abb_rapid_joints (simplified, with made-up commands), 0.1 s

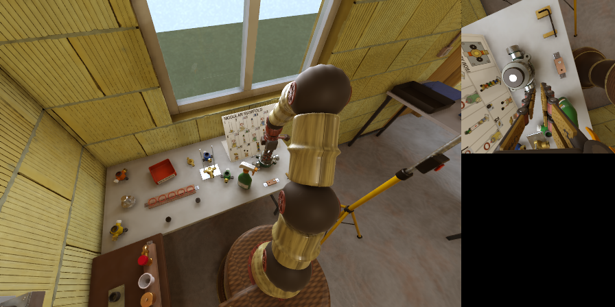R joints 27 22 16 105 1 35 -99, 512 -246 156, 2 0 -100, -95 32 -1, 12. Torso joints 258. Base. Camera 46 160 943, 57 -23 -79, -38 -93 0
MoveAbsJ [27.4,22.2,16.4,105.4,0.9,35.0,-99.3], v10, fine, tool0;
g_MoveTo 12.4;
Set_torso [258.3];
Set_base [0.0,0.0,0.0];

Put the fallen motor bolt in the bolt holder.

MoveAbsJ [24.1,26.1,14.9,99.7,0.2,38.4,-108.9], v300, fine, tool0;
